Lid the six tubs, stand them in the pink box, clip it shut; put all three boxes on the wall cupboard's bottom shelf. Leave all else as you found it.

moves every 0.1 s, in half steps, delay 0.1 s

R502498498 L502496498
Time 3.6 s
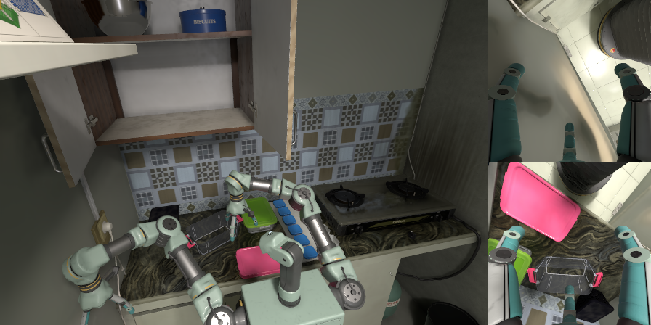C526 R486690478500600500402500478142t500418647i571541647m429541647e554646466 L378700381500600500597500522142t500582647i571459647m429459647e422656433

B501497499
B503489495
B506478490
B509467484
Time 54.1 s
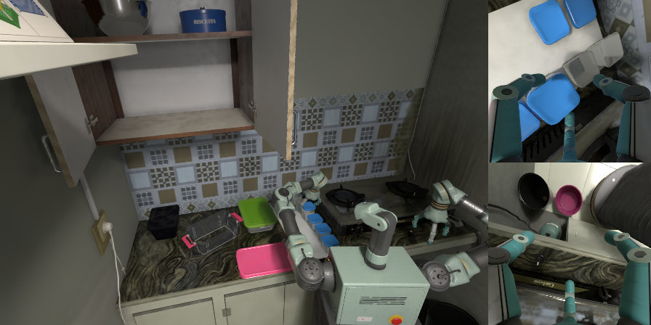C526 R710713483500600500400500504118t500433647i558534646m442534646e750679430 L587725572489589544478455586084t500549647i543475647m456475647e538671502

L495500493509500496500i496501500m505501500
L492504488518500493500
L489506484524502490500i495501500
L489508482529502489500
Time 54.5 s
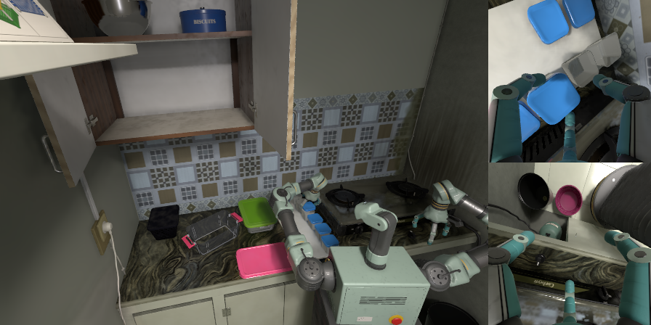C526 R711713483500600500400500504118t500433647i558534646m442534646e750679430 L587725571490587548477451584083t500549647i544476647m457476647e536672502

L491512486522502490500
L496518491i495501499
L497516495m505500500
Li494501499
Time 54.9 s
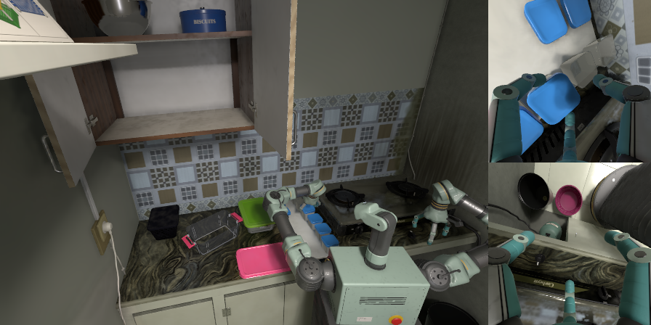C526 R710713483500600500400500504118t500433647i558534646m442534646e750679430 L586727570494582558475443578083t500549647i543476647m457476647e528674501

L500502500m506500500
L503498505
L505498507i495500500
L506498509498500502500
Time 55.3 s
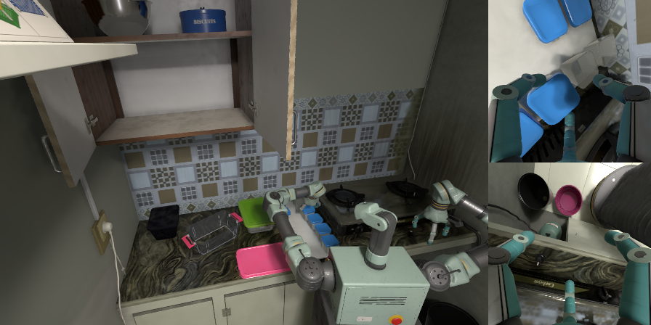C526 R710713483500600500400500504118t500433647i558534646m442534646e750679430 L586728571495581558475443578083t500549647i543476646m457475647e528675501

L504502509491500504500i494500500m507501499
L506506511484500509500
L506512509477500514500
L506516509475500515500t500504500i498498500m502499500
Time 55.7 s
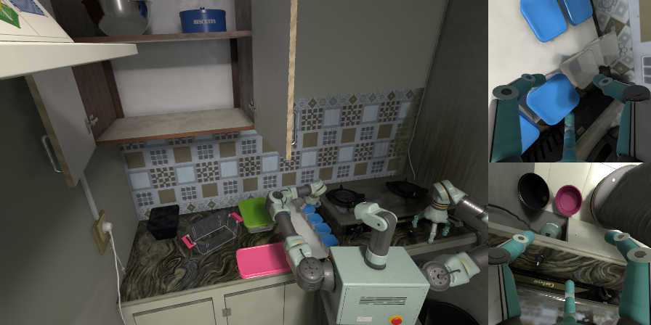C526 R710713483500600500400500504118t500433647i558534646m442534646e750679430 L587730572492585552477447582083t500549647i543475647m457475647e533675503

L503512507481500513500t500508500i502495500m498496500
L500508502i503495500m496496500
Li504496500m496496500
Lt500502500i504498500m496498500
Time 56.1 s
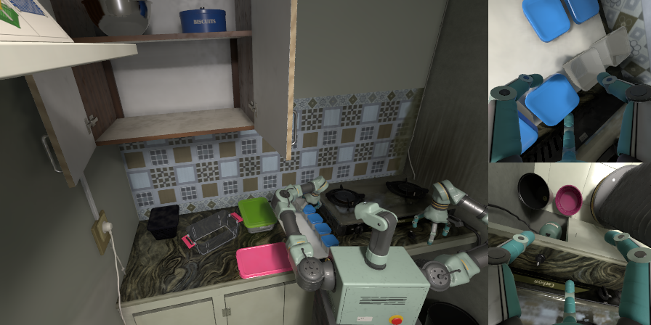C526 R711713483500600500400500504118t500433647i558534646m442534646e750679430 L588732573487588545480453586093t500556647i546471647m455472647e539675504

Li504500500m496500500
L498498498i502501500
hold
L498496498
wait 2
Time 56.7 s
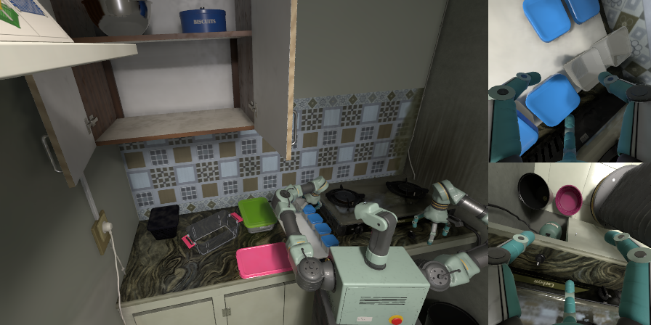C526 R710713483500600500400500504118t500433647i558534646m442534646e750679430 L588732573487588545480453586099t500557647i549471647m450472647e539675504

hold
L496458497
L494424497500506502500
L488414489495534515500
L479434482492568533500
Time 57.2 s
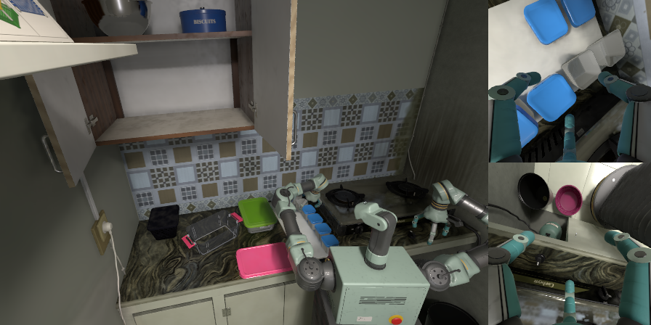C526 R710713483500600500400500504118t500433647i558534646m442534646e750679430 L587726573487588545481453586099t500557647i549471647m450472647e539673503

L466466475488598549500
L461488472487616558500
L457500469484624562500
L457504469483628564500
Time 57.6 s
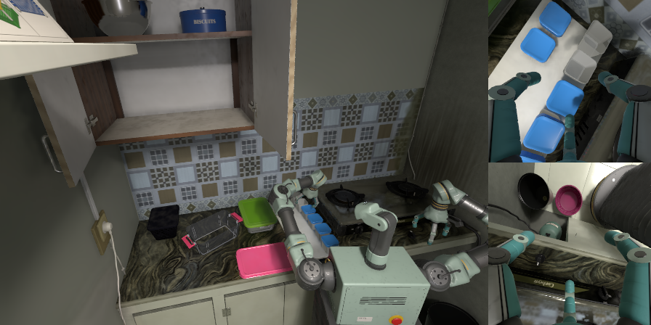C526 R710713483500600500400500504118t500433647i558534646m442534646e750679430 L583720570488588546534460585099t500557647i549471647m450472647e535665500

L458506467483630566500
L459512470484626562500
L466538475488600551500
L475566481491570535500
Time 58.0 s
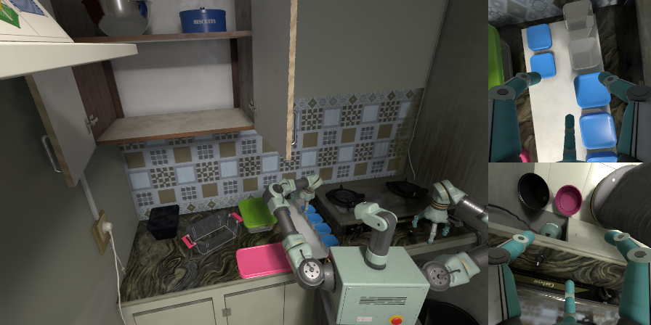C526 R710713483500600500400500504118t500433647i558534646m442534646e750679430 L577722566489588546589488545099t500557647i549471647m450472647e528661496

L486576489494538519500
L493570495
L496554497
L499542496500502500500
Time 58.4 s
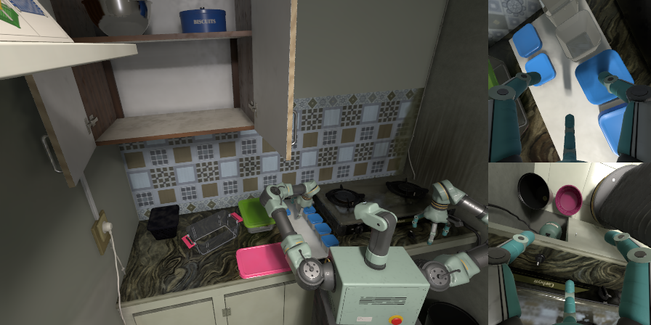C526 R710713483500600500400500504118t500433647i558534646m442534646e750679430 L575732564489588546597500523099t500557646i549471647m450472647e525665497

L497538495
L497532495
L497520495
L497506495
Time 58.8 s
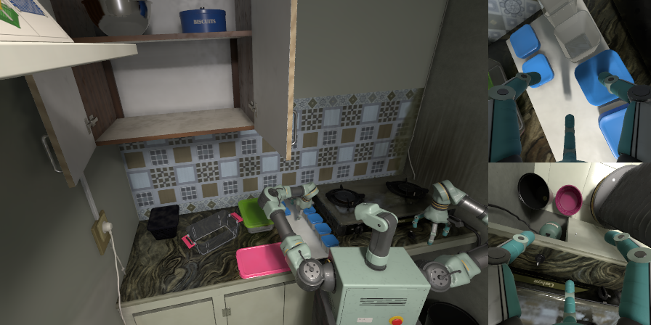C526 R710713482500600500400500504118t500433647i558534646m442534646e750679431 L575733564493587548597495523099t500557646i549471647m450472647e523667497

L499490496
L499478496t500500501
L499476496t500500501
hold
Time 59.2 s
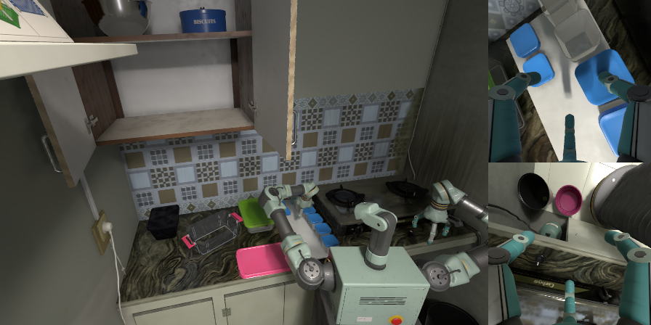C526 R711713483500600499400500504118t500433647i558534646m442534646e750679431 L575732564491588546597498523099t500558647i549471647m450472647e524666497

hold
hold
hold
hold
L493466503503494496500
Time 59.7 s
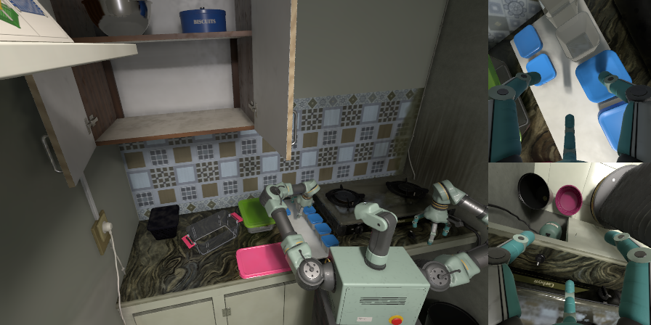C526 R710713483500600500400500504118t500433647i558534646m442534646e750679430 L575730564490588546597500523099t500558647i549471647m450472647e525664496

L486438509506482489500
L471434523514456472500
L456452536519432455500
L446476548525412444500
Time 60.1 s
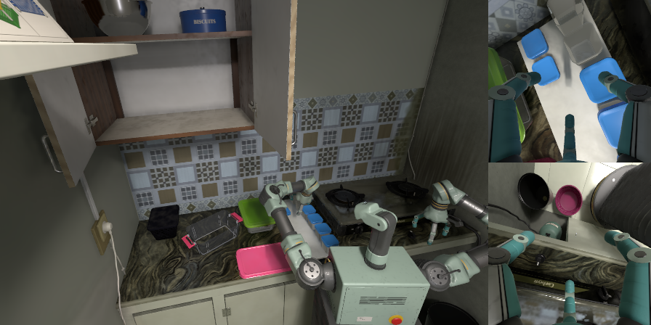C526 R711713483500600500400500504118t500433647i558534646m442534646e750679430 L574724565490588547595495530099t500558647i549471647m450472647e524662495

L438488557527402436500
L437490559529398434500
L436492559530396432500
L438492557531396435500
